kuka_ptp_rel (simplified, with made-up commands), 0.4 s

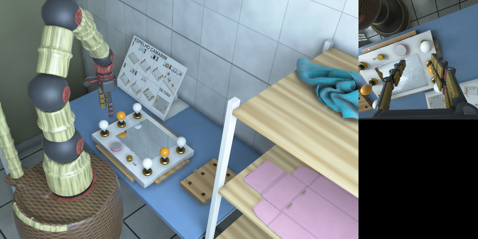R joints -13 -3 36 111 1 36 52, 447 98 209, 1 1 -100, 64 77 1, 64. Torso joints 294. Base. Camera -645 -665 1307, 70 27 -66, 40 -92 5

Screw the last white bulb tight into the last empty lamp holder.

PTP_REL {A1 0.49, A2 -0.45, A3 -0.34, A4 0.14, A5 0.06, A6 0.74, A7 -10.29}
